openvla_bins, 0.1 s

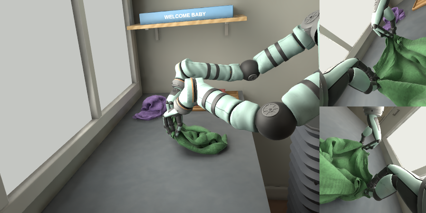R 60 40 1165, 6 95 30, -71 26 -65, 0, tips 12 27 104, 17 36 103, 6 38 104. L 48 95 1021, 5 94 34, 81 16 -57, 0, tips 13 -26 104, 18 -38 104, 5 -39 105. Base. Camera 1290, -9 -94 -32

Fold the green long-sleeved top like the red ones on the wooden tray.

132 119 124 127 131 132 0 128 128 128 128 128 128 128 128 128 132 120 124 129 127 131 0 128 128 128 128 128 128 128 128 128 128 128 128
